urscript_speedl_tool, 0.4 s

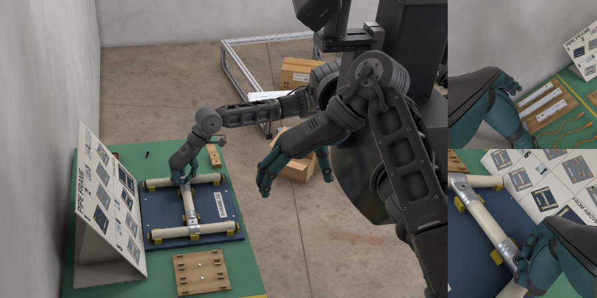R -104 1051 1296, 1 100 1, -82 1 -57, 0, tips 17 36 105, 19 55 107, 6 44 68, -10 41 61. L 137 552 696, 0 100 0, 99 0 17, 96, tips 15 12 123, 21 -106 124, 4 -106 125, -13 -107 122. Base. Camera 1848, 1 58 82, 100 -2 0

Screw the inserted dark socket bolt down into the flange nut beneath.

speedl(in_tool([-0.003, -0.005, -0.003, -0.01, 0.02, 2.00]), a=5) # right
rq_move(255) # right
set_thumb([0.000, 0.010, -0.003]) # right
set_index([-0.001, -0.006, -0.003]) # right
set_middle([0.000, 0.000, -0.005]) # right
set_ring([0.000, 0.002, -0.003]) # right
speedl(in_tool([0.000, 0.000, 0.000, 0.00, 0.00, 0.00]), a=5) # left
rq_move(0) # left
set_thumb([0.000, 0.000, 0.000]) # left
set_index([0.000, 0.000, 0.000]) # left
set_middle([0.000, 0.000, 0.000]) # left
set_ring([0.000, 0.000, 0.000]) # left
set_base([0.000, 0.000, 0.000])
